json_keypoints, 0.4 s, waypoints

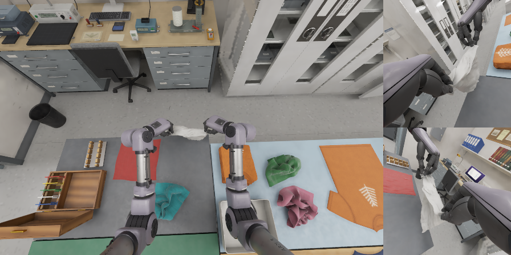R 523 -94 1062, 11 24 -97, 66 70 25, 0, tips 15 38 125, 21 51 126, 5 51 125, -12 43 56, -28 40 51. L 521 99 1059, 11 -25 -96, -73 64 -25, 0, tips 14 -38 125, 21 -51 126, 5 -51 125, -12 -43 56, -28 -40 51. Base. Camera 220 -2 1777, 41 -1 -91, -3 -100 0
{"right": {"points": [509.9, -121.8, 1177.4, 516.9, -100.7, 1059.1, 530.1, -86.6, 1064.1], "thumb": [15.0, 38.0, 125.1], "index": [20.7, 51.1, 125.8], "middle": [5.0, 51.1, 124.6], "ring": [-11.8, 43.2, 55.7], "little": [-27.7, 40.1, 50.7]}, "left": {"points": [508.1, 129.2, 1174.1, 514.2, 105.2, 1056.2, 528.7, 92.5, 1061.3], "thumb": [13.7, -38.3, 125.2], "index": [20.7, -51.1, 125.9], "middle": [5.0, -51.0, 124.9], "ring": [-11.8, -43.1, 55.6], "little": [-27.7, -39.8, 50.9]}, "base": [0.0, 0.0, 0.000]}

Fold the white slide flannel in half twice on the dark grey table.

{"right": {"points": [539.1, -123.1, 1203.0, 548.9, -101.7, 1084.9, 562.1, -87.7, 1090.2], "thumb": [18.1, 66.8, 112.4], "index": [19.7, 35.7, 119.7], "middle": [5.0, 40.0, 118.4], "ring": [-11.6, 42.5, 55.4], "little": [-27.3, 39.3, 51.4]}, "left": {"points": [539.5, 130.5, 1199.6, 548.2, 106.0, 1082.1, 562.9, 93.5, 1087.5], "thumb": [17.9, -67.7, 112.4], "index": [19.8, -34.7, 119.0], "middle": [5.0, -39.5, 118.4], "ring": [-11.6, -43.2, 55.6], "little": [-27.3, -39.1, 51.5]}, "base": [-0.1, 0.1, 0.000]}
